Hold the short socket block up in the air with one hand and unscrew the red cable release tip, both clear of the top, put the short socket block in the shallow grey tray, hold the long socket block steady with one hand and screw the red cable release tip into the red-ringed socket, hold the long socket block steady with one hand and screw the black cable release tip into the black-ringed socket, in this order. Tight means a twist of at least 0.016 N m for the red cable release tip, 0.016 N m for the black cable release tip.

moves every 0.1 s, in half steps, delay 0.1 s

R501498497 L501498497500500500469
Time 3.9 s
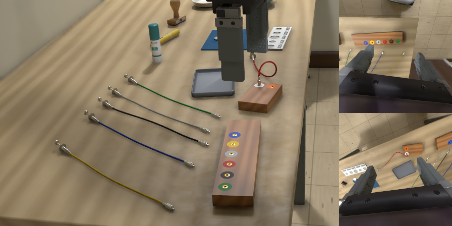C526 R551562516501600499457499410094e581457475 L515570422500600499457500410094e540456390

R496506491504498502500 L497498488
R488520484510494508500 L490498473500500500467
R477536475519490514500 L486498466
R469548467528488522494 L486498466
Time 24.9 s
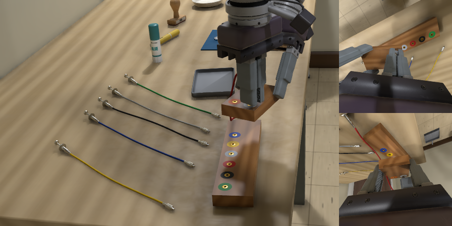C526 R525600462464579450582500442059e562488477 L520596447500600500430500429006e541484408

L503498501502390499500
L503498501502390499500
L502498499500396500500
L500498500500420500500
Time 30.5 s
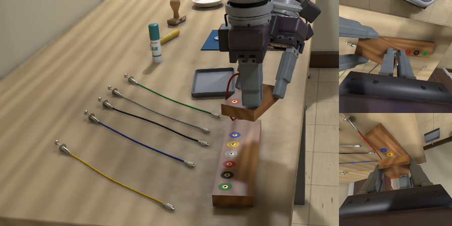C526 R525600462464579450582501442059e562488477 L520596447500600500462500407014e541484408

L500498496501604502500
L498498497498604501500
L497498499498604501500
L499498498500604500500
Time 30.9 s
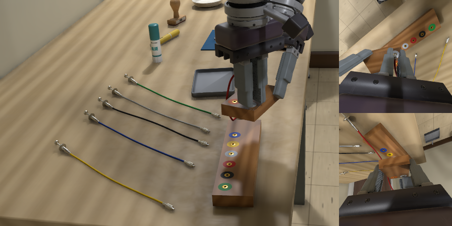C526 R525600462464579450582501442059e562488477 L520596447500600500408500460014e541484408

L499498498500604500500
L499498498501604502500
L501498497501604502500
L501498497500604500500
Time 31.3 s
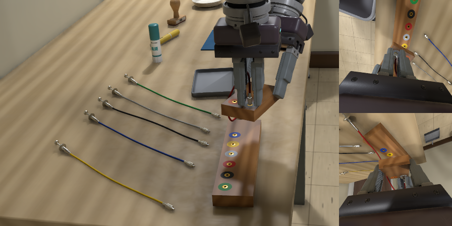C526 R525600462464579450582501442059e562488477 L519596447500600500407500536014e541485408

L500498500498606501500
L500498500501606502500
L502498499501604502500
L502496499500604500500
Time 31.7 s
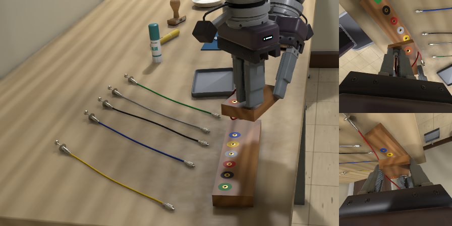C526 R525600462464579450582501442059e562488477 L519596447500600500459500591014e541485408

L502496499500604500500
L501498497501604502500
L502498496501600502500
L503500498500578500500
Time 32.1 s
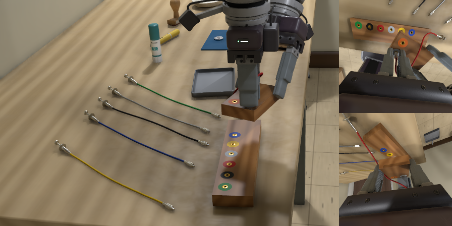C526 R525600462464579450582501442059e562488477 L519596447500600500535500594014e541485408

L502500499500548500486
L501500497500508500500
L501498497500472500500
L501498497500436500500
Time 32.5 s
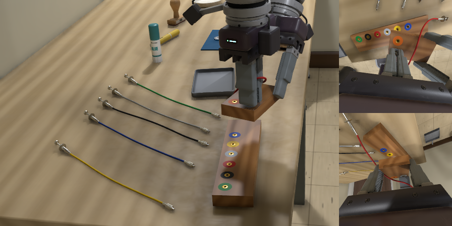C526 R525600462464579450582500442059e562488477 L520596447500600500556500583006e541485408

L501498497500408500500
L501498497500396500500
L501498497500396500500
L501498497500396500500
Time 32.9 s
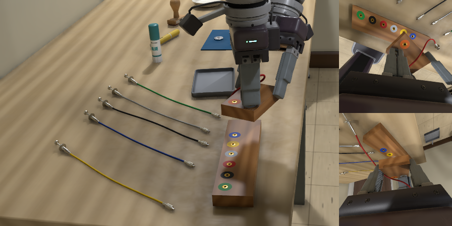C526 R525600462464579450582500442059e562488477 L520596448500600500493500600006e541485408

L501498497500396500500
L501498494500396500500
L501498494500396500500
L501498494500396500500
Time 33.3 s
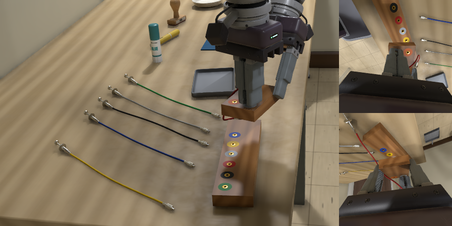C526 R525600462464579450582500442059e562488477 L520596448500600500425500566006e541485408

L502498496499396498500
L502498496499396498500
L500500496500396500500
L500500496502396499500
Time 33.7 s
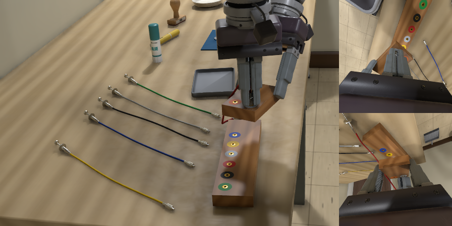C526 R525600462464579450582500443059e562488477 L519596448500600500400500495006e541485408

L502498496502396499500
L502498496499394498500
L502498496499394498500
L502498496500396500500
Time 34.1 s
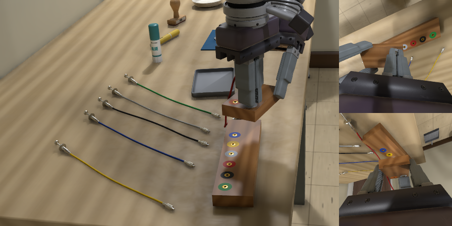C526 R525600462464579450582500443059e562488477 L519596448500600500433500426006e541485408

L502498496502396499500
L502498496502396499500
L502498496502400499500
L502498496500422500500
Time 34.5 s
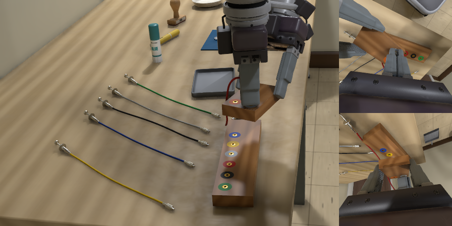C526 R525600462464579450582500443059e562488477 L519596447500600500504500400006e541485408

L502498496500450500500
L503498498500476500500
hold
hold
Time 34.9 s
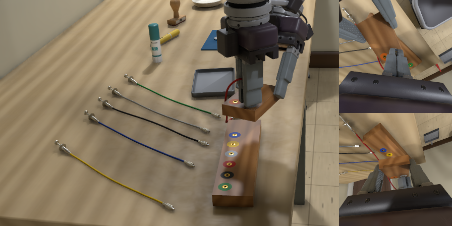C526 R525600462464579450582500443059e562488477 L519596447499600500536500407006e541485408

L502498496501500497500
hold
hold
L502496496
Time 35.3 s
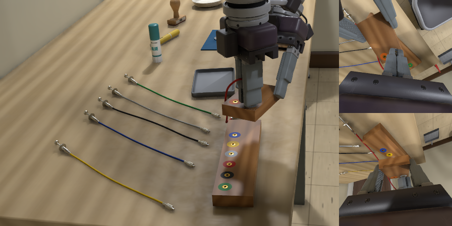C526 R525600462464579450582500443059e562488477 L519596447500600500536500407006e541485408

L503492498
L503490498
L502490496
hold
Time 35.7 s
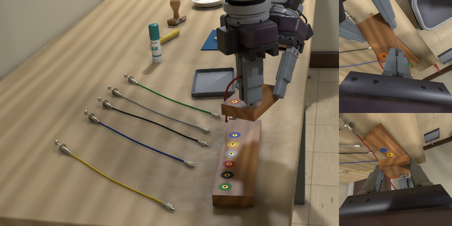C526 R525600462464579450582501442059e562488477 L520595447500600500536500407006e541484408

hold
L500498500
hold
hold
